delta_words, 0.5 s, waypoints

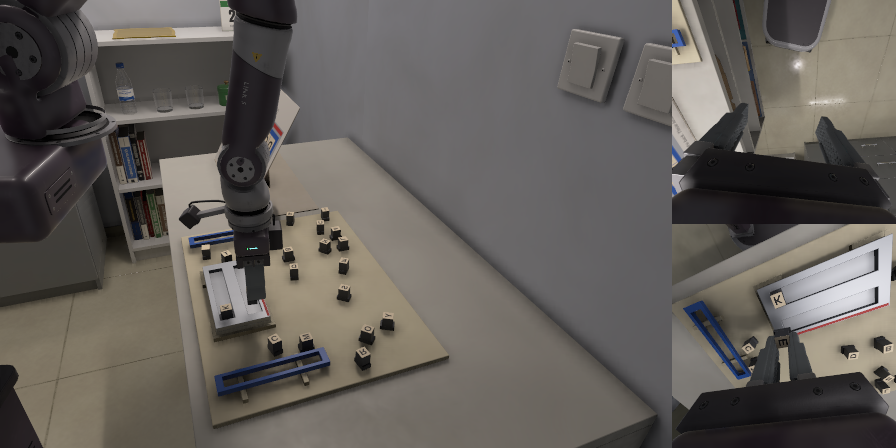R -122 476 595, 0 100 0, -19 0 98, 17. L -555 350 864, 0 100 0, -100 0 -9, 94. Base. Camera 1381, 1 51 86, 100 -2 0

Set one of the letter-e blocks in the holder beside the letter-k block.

R left 39 away 14 ccw 62 close 5 L right 0 B500500500
